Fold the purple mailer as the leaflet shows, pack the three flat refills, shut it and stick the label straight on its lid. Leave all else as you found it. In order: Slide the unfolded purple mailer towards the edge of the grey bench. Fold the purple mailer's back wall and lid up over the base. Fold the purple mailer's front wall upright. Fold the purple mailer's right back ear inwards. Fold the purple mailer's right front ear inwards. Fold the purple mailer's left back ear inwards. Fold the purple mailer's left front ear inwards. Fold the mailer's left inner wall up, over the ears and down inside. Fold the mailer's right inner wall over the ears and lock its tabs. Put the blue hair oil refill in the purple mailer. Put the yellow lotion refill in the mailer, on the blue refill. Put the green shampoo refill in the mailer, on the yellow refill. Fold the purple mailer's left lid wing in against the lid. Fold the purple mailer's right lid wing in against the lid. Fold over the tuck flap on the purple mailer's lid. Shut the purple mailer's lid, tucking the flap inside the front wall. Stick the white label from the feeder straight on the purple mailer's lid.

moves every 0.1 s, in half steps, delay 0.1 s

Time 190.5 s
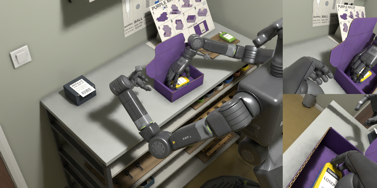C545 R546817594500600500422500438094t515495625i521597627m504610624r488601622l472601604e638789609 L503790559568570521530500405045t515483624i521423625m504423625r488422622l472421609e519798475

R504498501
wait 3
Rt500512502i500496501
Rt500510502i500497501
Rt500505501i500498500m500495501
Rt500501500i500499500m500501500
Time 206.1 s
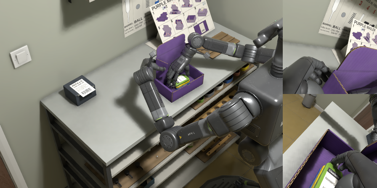C545 R546815594500600501422500438095t515494625i521597626m504609624r488601621l472601604e637787610 L519787593569550551562494422044t514482624i521424625m504423625r487424622l473422609e532807491

L512488511t502492499i500504500m500502500r500505500l500505500
L510490510i500503500m500503500r500505500l500505500
L509492508t502495500
L507492507t501496500i500503500m500503500r500503500l500503500
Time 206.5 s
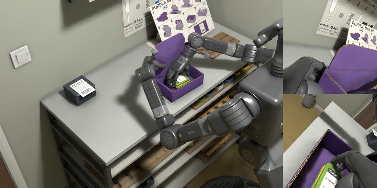C545 R546815594500600501422500438095t515494625i521597626m504609624r488601621l472601604e637787610 L521785595569550552562495422033t514475624i521428625m504427625r487430622l473428609e532806493

L506492505t501495500m500503500r500503500l500503500
L506492508i500503499m500503499r500503500l500503500
L506494508t501495499i500503499m500503499r500503500l500503500
L504496507i500503500m500503500r500503500l500503500
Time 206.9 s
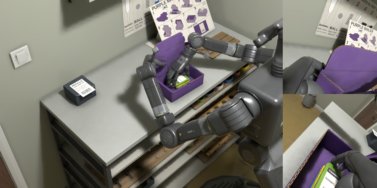C545 R546815594500600501422500438095t515494625i521597626m504609624r488601621l472601604e637787610 L522785596569550552562494422027t514472624i521432625m504430624r487433622l472431609e532806494

L503496506
L503496506t502496499i500502500
Lt502495500i500503500m500502500r500502500l500502500
L504498501t502494499i500503499
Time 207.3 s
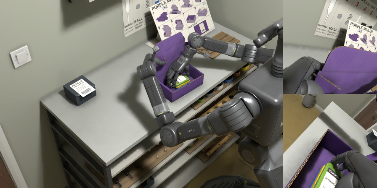C545 R546815594500600501422500438095t515494625i521597626m504609624r488601621l472601604e637787610 L522784597569550552562495422022t514470623i521434625m504432625r487436622l472434609e532805495

Lt501493498i500504499m500503499r500502500
L506498500t501492498i500505499m500503499r500502500l500502500
L504498498t501492498
L504498498i500504499m500502500r500502500
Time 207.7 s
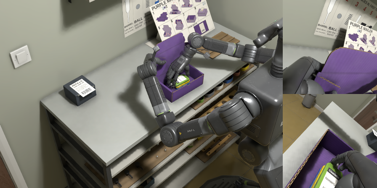C545 R546815594500600501422500438095t515494625i521597626m504609624r488601621l472601604e637787610 L523784597569550552562495422013t515464622i521438624m504436624r487438622l472436609e532806495

Lt501493498i500505499m500503500r500502500l500501500
L504498498t501493498i500506499m500503500r500502500l500502500
Lt501492498i500506499m500503500r500503500
L501504499t501492497i500506498m500503499r500504499l500502500
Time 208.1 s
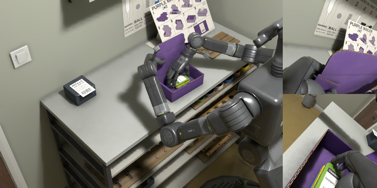C545 R546815594500600501422500438095t515494625i521597626m504609624r488601621l472601604e637787610 L523784597569550552562495422007t515461622i521440624m504439624r487439622l472438609e532806495

L503516500t501490497i499507498m500503499r501505498l500502500
L503520500t500488496i499508497m500504499
L503518500
Lt499486495i500509497r500503499l500501500
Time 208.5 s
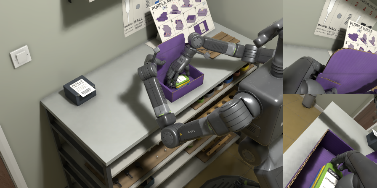C545 R546815594500600501422500438095t515494625i521597626m503610624r488601621l472601604e637787610 L523785597569550552562496422005t517460622i521441624m504440624r488441621l472440609e533806494

Lt499485494i500510497m500504499
Lt498484494l500501500
Rt501518503i500495502m501487503 Lt498483493i499511496m500505498r500504499
R504502501t501527502i500491502m501484503 Lt498481492i499512496m501506498l501502499
R506494500t501525503m501485503
Rt501520502i500493501m501488502l500499500 Lt498479491i499513495r500505498
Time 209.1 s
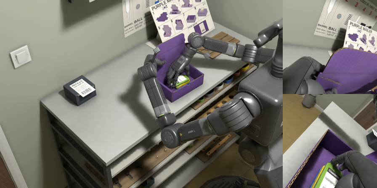C545 R546814594500600500422500438094t515495625i521598627m504610624r488601621l472601604e637787610 L523785597569550552562496422004t517460622i521442624m505441624r488441622l473441609e533807494

R503496500t500513502i500495501m500491502
Rt500505501i500499501m500497501l500501500
Rt499500500i500501500m499500500
Rt500499500m500501499r500501500l500502499
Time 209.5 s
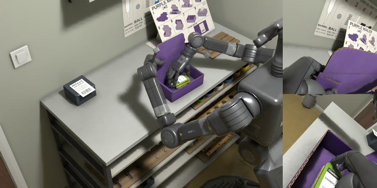C545 R546814594500600500422500438096t515493624i521599626m503611624r488601621l472601604e637787610 L523785597569550552562496422004t517460622i521442624m505441624r487441621l473441609e533807494

Rt500499500i500501500m500502499r500503500l500502499
Rt500499500i500502499m500502498r500504500l500503498 Lt497480491m500507497
Rl500501499
Ri500502499m500499500r500501500
Ri500505499m500500501r500501500l499503498
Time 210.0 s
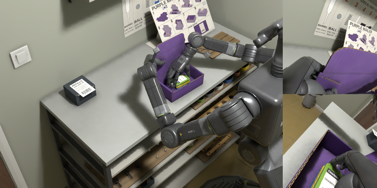C545 R546814594500600500422500438096t515491624i521598626m504613622r488605621l473601604e637787610 L523785597569550552562496422004t517460622i521442624m505441624r487441621l473441609e533806494

Rt500495498i500511496m500499500r500505498l500501499
Rt500494497i500511495m500498500 Lt496480491
Ri500505498l499506496
Rt500496498i500503499m501500500r500503499l499509495
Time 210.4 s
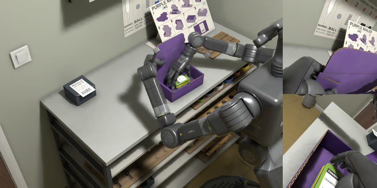C545 R546814594500600500422500438096t515486622i521609622m504611623r488609620l474599605e637787610 L523785597569550552562496422004t516460622i521442624m505441624r487441621l473441609e533806494

Rt500496498i500502499m500501499r500503499
R501492499t500499500i500499500m500499500r500500501
R508456497t500501501i500499500r500499501l499502499
R518420495497504500500t500502501i500497502m500498501r500497501l499498501 Lt495480491
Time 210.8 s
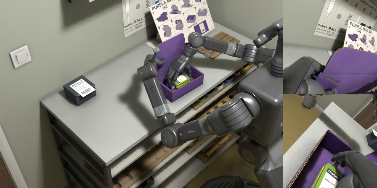C545 R547811594500600500422500438096t515483621i521609622m504611623r488611620l472608600e637786611 L523785597569549552562496422004t516460622i521442624m505441624r487441621l473441609e533807494

R533420503496510499500t500503501i500499501m501500500r500497501
R544440511493516496500t500510503i500495502m500498501r500495501l500496502
R553464519488522495500t500504502m500496502r500496501
R559478525487528493500i500496501r500497501
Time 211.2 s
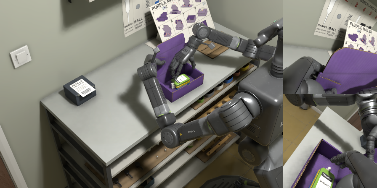C545 R555798596502600495416499446096t515490623i521602625m504608624r488606621l472604602e643782615 L523785597569549552562496422004t516460622i521442624m505441624r487441621l473441609e533806494

R562488528486530492500t500500501m500496501r500496501
R562488528484530493500t500502501i500499500m500496501r500494500l500498502
R560490529484530493500t500504501m500494500l500496503 Lt494480491r501505498l501500500
R558488532483532495500t500506501i501502499m500495500r500496500l500495503
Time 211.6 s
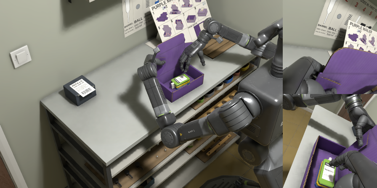C545 R567796601504599484406498466092t515492624i520595627m504602625r488600621l472602604e656784617 L523785597569550552562496422004t516460622i521442624m505441624r487441621l473441609e533806494

R549488535481534496500t500505500i501504498m500495500e565496506
R544490535480532498500t500504500i500508498m500495500r500496500l500496502
R535492536479532499500i500508498m500499500r500498500l500498501 Lt496480491m500507497r501504499l499500500
R530494536477532498500t500508501i500501499m500498500r500498500l500498501
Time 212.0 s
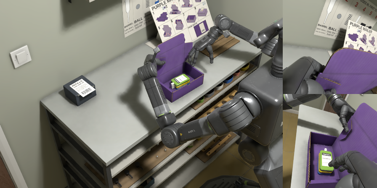C545 R576794608500595470401496489086t515497625i521601626m504597625r488596622l472597606e669783617 L523785597569550552562496422004t514461622i520442624m505441624r488441621l473441609e533806494

R524492536477532501500t500502500i500501500m500498500r500498500l500498501
R521494536477530501500t500503499i500496499m500495500r500495500l500496501
R518496536476532502500t500502499i500492499m500495500
R517494535476532502500t500506500i500497500m500498500r500498500l500499500
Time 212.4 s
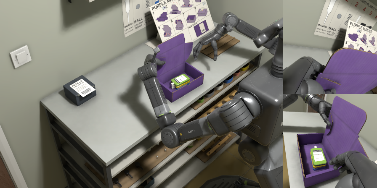C545 R580793614492590457400496509079t515502624i521597626m504593625r488592622l472593608e677784616 L523785597569550552562496422004t514461622i520442624m504441624r488441622l472440609e533806494

R514494535477532504500t500518500i500493501m500494500r500498500l500499501
R513496536477530504500t500503500i500496500m500495500r500496500l500497501
R510496536477530504500i500498499
R506496538476530505500t500496500i500499499m500497500r500496500l500496501
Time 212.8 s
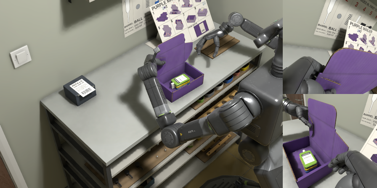C545 R583792622478581445406497534064t515509624i521590626m504587625r488588622l472589609e683785615 L523785597569550552562496422004t514461622i520442624m504441624r488441622l472440609e533806494

R499494540478532506500t500499500i500496500
R490494543478532506500t500503500i500494500m500496500r500496500l500496500
R478494547479530508500i500495500l500497500
R466494551479530511500t500505500i500498500m500499500r500495500l500496500
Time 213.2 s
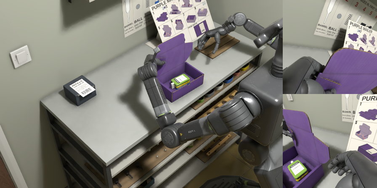C545 R580790630461570440416500554059t515510624i521585625m504583625r488584622l473585609e684786614 L523785597569550552562496422004t514461622i520442624m504441624r488441622l472440609e533806494

R461494554479532511500t500514499i500494500m500496500
R458494554479532511500t500503500i500495500m500495500r500496500l500496500
R455494551479532511500t500501500i500495500
R451494544481530512500t500501500i500498500m500499500r499497500l500498500 Lt498480491i500511496m500507496r500504498l500501500
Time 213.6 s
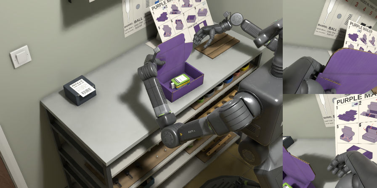C545 R571789642443557440429503571047t515517624i521579625m504579625r488579622l473581609e678789614 L523785597569550552562496422004t514461622i520442624m504441624r488441622l472440609e533806494

R435494511486524509500t500499500i500498500m500498500l500499500
R424496479492514506500t500502500m500499500r500499500
R444498472t500499500
R475498485500502500500t500499500
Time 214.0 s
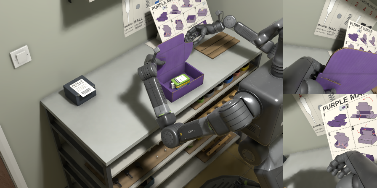C545 R559788642434550443437506578045t515518624i521577625m504578625r487578622l473580609e669791613 L523785597569550552562496422004t514461622i521442624m504441623r488441621l472441609e533806494

hold
hold
R501498499
R503498494501500501500
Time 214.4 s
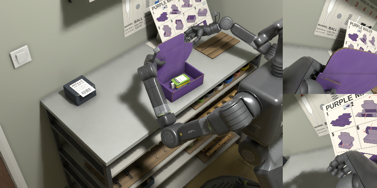C545 R558788641434550444438506578046t515517624i521577625m504578625r488578622l473580609e669791613 L523785597569550552562496422004t514461622i521442624m504441623r488441621l473441609e533806494

R508496486503500503500
R515498473504500504500
R517504456e537506493
R512510446
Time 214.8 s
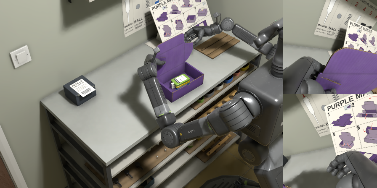C545 R560788638433550445438503578045t515518624i521577625m504578625r488578622l473580609e674792612 L523785597569550552562496422004t514461622i521442624m504441623r488441621l473441609e533806494

R502512442
R492508446t499495501i500501500m500501500r500501500l500501500
R487504450
R481498455t500493501i500502500m500502500r500502500l500502500
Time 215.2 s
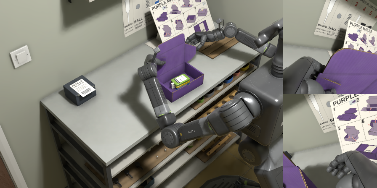C545 R560790626433550445438503578045t515518624i521578625m504578625r488578622l473581609e677795610 L523785597569550552562496422004t514461622i521442624m504442623r488441621l473441609e533807494

R476498458t500493500 Lr500503499l501502500
R469494463i501500500m500499500r499500500l500499500
R462490467i500499500r500499500l500499500
R465486473t502501500m499500500r500497500l500497500
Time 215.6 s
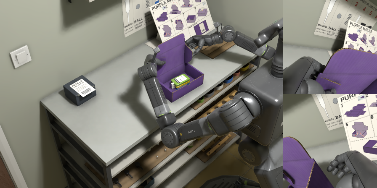C545 R554789619433550445437503578051t513512624i521579625m504578625r487579622l473581609e672796609 L523785597569550552562496422004t514461622i521442624m504442623r488441621l473441609e533807494

R474486481t502510500i500497500m500499500
R483488489t502518498i500493499m500497499r500496500l500496500
R486488492t503523496i500490499m500495499l500496500
R488488495t502511498i500496499m500498499r500497500
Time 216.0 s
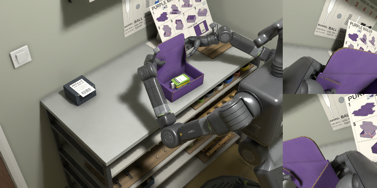C545 R550787616433550445437503578033t514526623i521571625m504575625r487575622l473576609e667797610 L523785597569550552562496422004t514461622i521442624m504441623r488441621l473441609e533806494

R490490496t501503500i500498500m500496500r500495500l500495500
R493492496t501499501r500494500l500494500
R491492495r500495500
R491492495t501502500i500498500m500498500r500496500l500496500
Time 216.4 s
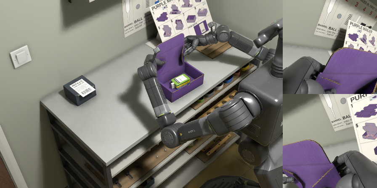C545 R548785615433550445438503578028t514528623i521570625m504572624r487569622l473571609e665796610 L523785597569550552562496422004t514461622i521442624m504441623r488441621l473441609e533806494

R490494496i500498500m500498500
R491496497i500498500m500498500r500498500
R493496499t501503499i500498500m500498500r500498500l500499500 Lt499481492l499502499
R496496499l500498500
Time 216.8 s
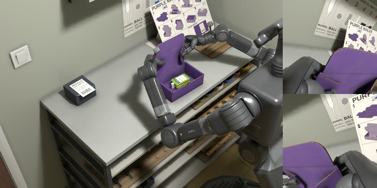C545 R547784615433550445438503578025t514528623i521567625m504569624r487566622l473568609e664796610 L523785597569550552562496422004t514461622i521442624m504441623r488441621l473442609e533806494

R497498497t501503500m500499500
Ri500499500m500499500r500499500
R498498496t502504500i500499500m500499500
Rt502505499i500498500m500498500r500498500l500499500
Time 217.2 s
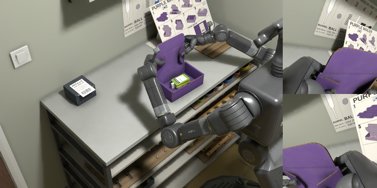C545 R546784614433550445438503578022t514530623i521566625m504568624r487564622l473566609e663796610 L523785597569550552562496422004t515461622i521442624m504441623r488441621l472442609e533806494

R498498496t502506499i500497500m500498500l500498500
R498498496t501507499i500496500m500497500r500498500
R500498494t501507498i500496499m500497500l500498500
Rt501508498i500495499m500497500r500498499l500498500
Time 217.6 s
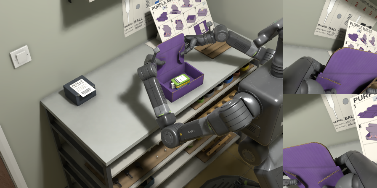C545 R546784614433550445438503578014t515535623i521563625m504565624r487563622l473564609e663796610 L523785597569550552562496422004t515461622i521442624m504442623r488441621l472442609e533807494

Rt502508498i500494499m500497500r500497499l499497500
Rt501508498i500493498m500497499 Lt498480491l501502500
Rt501508498i500492498m500496499r501497499l500498500
Rt501508498i500491498m500495499r501496499
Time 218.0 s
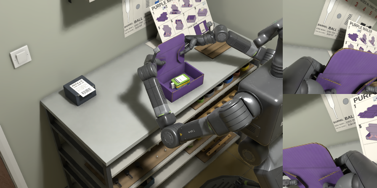C545 R546784614433550445438503578006t515540622i521561624m504562624r487562621l472562609e663796610 L523785597569550552562496422004t514461623i521443624m504442623r488441621l473442609e533807494

Rt501507498i499491498m500495499l500498500
Rt500509497i499490497m500495499
Rt501511496i499489496m500494498r500497499
Rt501513495i500488496r500497499l501498500 L503508500
Rt501514495m500494498 L503502500t498481492i499509497m500506498r500502499
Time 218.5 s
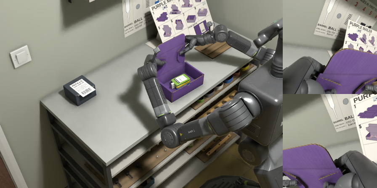C545 R546784614433550445438503578004t515540622i521559625m504560625r488560621l473560610e663796610 L523785597569550552562495422004t514461623i521443624m504442623r488441621l473442609e533807494

Rt501515494i500488496r500497499 L501500499t498482493i499508497
Rt501517493i499487495m501493497r500497499l500498499 L501500499500500500500t499487495i500506498m501504498r500502500
Rt502518492i499486495 L501500496501500501500t500495498i500502499m500501499r500501500l500501500
Rt502519492m501493497r500497499 L501498496503500503500t501500500i501500500m500500499r501500500l501500500
